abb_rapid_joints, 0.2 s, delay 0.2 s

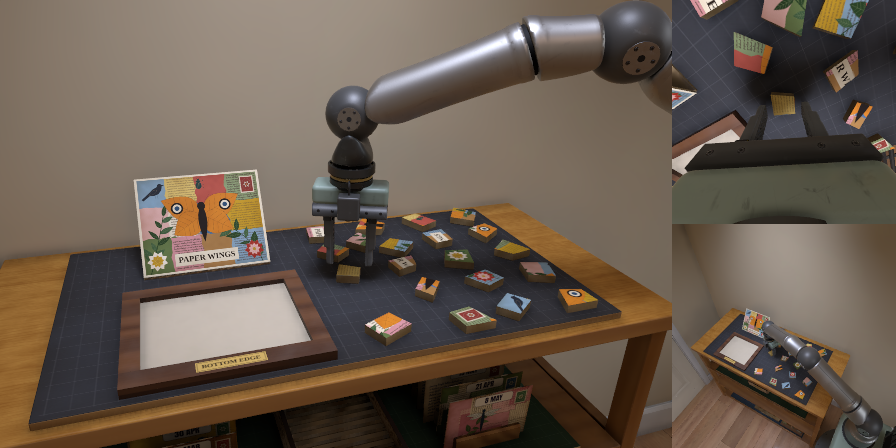R joints 7 55 -21 60 18 68 87, 680 -204 52, 0 0 -100, -91 41 0, 49. Torso joints 471. Base. Camera 942 545 449, -28 -87 -40, -95 30 1
MoveAbsJ [7.5,55.0,-20.9,60.4,18.4,67.7,86.8], vmax, fine, tool0;
g_MoveTo 49.0;
Set_torso [470.9];
Set_base [0.0,0.0,0.0];

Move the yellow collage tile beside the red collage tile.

MoveAbsJ [7.5,56.2,-20.5,61.1,18.7,65.7,86.2], vmax, fine, tool0;
